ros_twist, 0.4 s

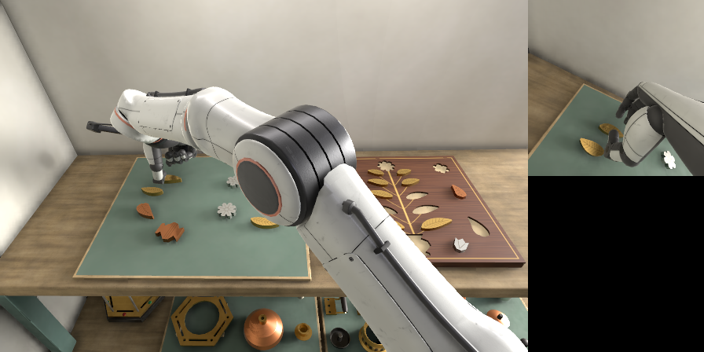R 579 647 39, -1 12 -99, 100 9 0, 17, tips 24 39 154, 24 94 157, 9 62 105, -14 57 94, -30 56 85. Base. Camera -35 213 605, 74 19 -65, 22 -97 -4

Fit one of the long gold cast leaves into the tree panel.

twist: {linear: {x: -0.003, y: 0.003, z: -0.014}, angular: {x: -0.18, y: -0.03, z: 0.24}}
gripper: {position: 0.017}
thumb: {thumb_x: 0.000, thumb_y: 0.000, thumb_z: 0.000}
index: {index_x: 0.000, index_y: 0.000, index_z: 0.000}
middle: {middle_x: 0.000, middle_y: 0.000, middle_z: 0.000}
ring: {ring_x: 0.000, ring_y: 0.000, ring_z: 0.000}
little: {little_x: 0.000, little_y: 0.000, little_z: 0.000}
cmd_vel: {linear: {x: 0.000, y: 0.000}, angular: {z: 0.000}}
